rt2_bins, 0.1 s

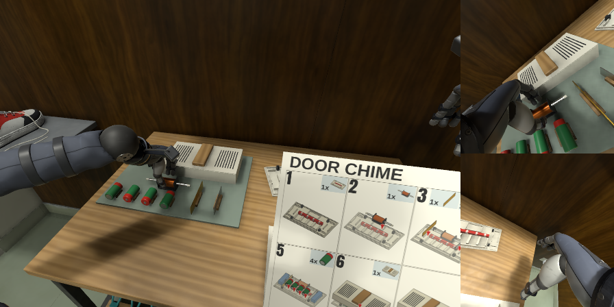R 631 -227 1042, 0 0 -100, 100 0 0, 96, tips 15 -12 123, 21 106 124, 4 106 125, -13 107 122, -28 104 102. L 509 380 828, 4 1 -100, -99 -17 -4, 33, tips 15 -23 124, 23 -71 125, 6 -71 125, -10 -40 66, -22 -39 59. Head 22 36. Camera 132 32 1264, 75 30 -59, 37 -93 0

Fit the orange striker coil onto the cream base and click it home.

0 128 128 128 128 128 128 0 128 128 128 128 128 128 128 128 128 128 128 128 128 128 128 128 128 126 128 128 128 167 128 128 128 128 128 128 128 128 128 128 128 128 128 128 128 128 128
